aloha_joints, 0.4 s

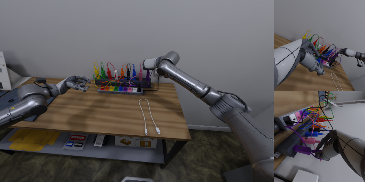R joints 60 33 -46 91 51 -48 -43, 815 -26 170, 77 2 -64, 0 100 3, 0, tips 17 41 134, 22 62 136, 7 49 68, -11 46 60. L joints -4 78 -6 131 68 -17 85, 555 307 199, 21 -91 -34, -97 -23 0, 15, tips 16 -29 122, 18 -73 123, 7 -47 81, -11 -44 71. Torso joints 649. Base. Head 4 42. Camera 137 8 554, 74 5 -67, 7 -100 0
[-0.062, 1.358, -0.104, 2.288, 1.186, -0.300, 1.478, 0.14, 0.016, -0.029, 0.122, 0.018, -0.073, 0.123, 0.007, -0.047, 0.081, -0.011, -0.044, 0.071, 1.051, 0.575, -0.809, 1.597, 0.882, -0.833, -0.757, 0.00, 0.017, 0.041, 0.134, 0.022, 0.062, 0.136, 0.007, 0.049, 0.068, -0.011, 0.046, 0.060, 0.649, 0.000, 0.000, 0.000, 0.074, 0.737]

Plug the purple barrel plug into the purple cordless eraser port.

[-0.063, 1.359, -0.101, 2.289, 1.185, -0.300, 1.479, 0.14, 0.016, -0.029, 0.122, 0.018, -0.073, 0.123, 0.007, -0.047, 0.081, -0.011, -0.044, 0.071, 1.049, 0.578, -0.808, 1.605, 0.878, -0.836, -0.753, 0.00, 0.018, 0.053, 0.130, 0.020, 0.048, 0.131, 0.007, 0.048, 0.068, -0.011, 0.047, 0.060, 0.648, 0.000, 0.000, 0.000, 0.073, 0.737]
